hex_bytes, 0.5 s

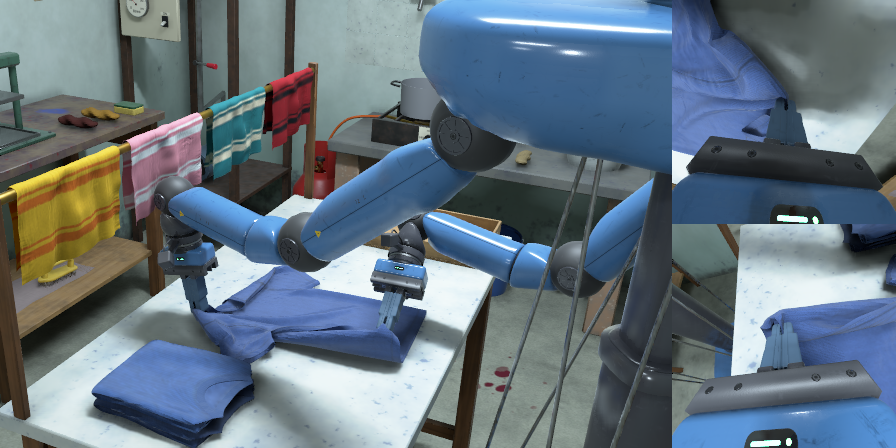R 122 694 1166, -27 62 -74, -93 3 36, 3. L -233 726 1272, 19 98 -8, -90 21 38, 3. Base. Camera 759, 2 39 92, 100 -5 0

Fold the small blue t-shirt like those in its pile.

800800800800800800FF18EA83F838800800800F31800800800
